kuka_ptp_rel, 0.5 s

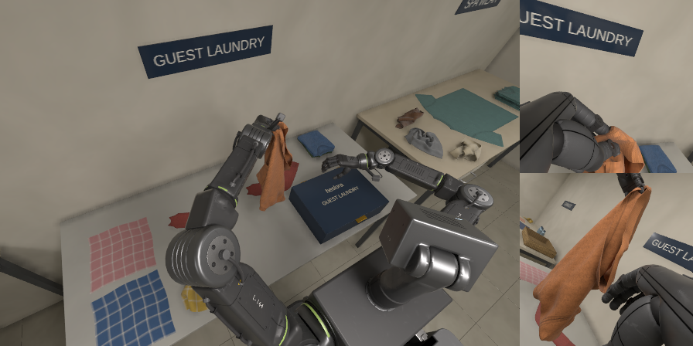R joints 75 90 -77 115 149 -37 -59, 461 -261 391, 24 51 -82, 51 65 55, 53, tips 13 7 104, 17 72 105, 4 72 105, -11 72 102, -23 74 92. L joints 147 23 -127 92 127 -23 82, 563 -41 632, 6 -82 -57, -100 -8 0, 0, tips 15 -40 103, 20 -48 107, 2 -41 105, -10 -38 103, -23 -40 91. Torso joints 832. Base. Camera 86 314 1116, 54 -34 -77, -49 -87 5

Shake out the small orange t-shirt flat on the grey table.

R: PTP_REL {A1 -9.43, A2 -3.94, A3 8.77, A4 4.05, A5 -29.36, A6 3.41, A7 41.52}
R: GRIP(53.1)
L: PTP_REL {A1 0.13, A2 -0.10, A3 -0.20, A4 0.05, A5 0.25, A6 0.16, A7 -0.12}
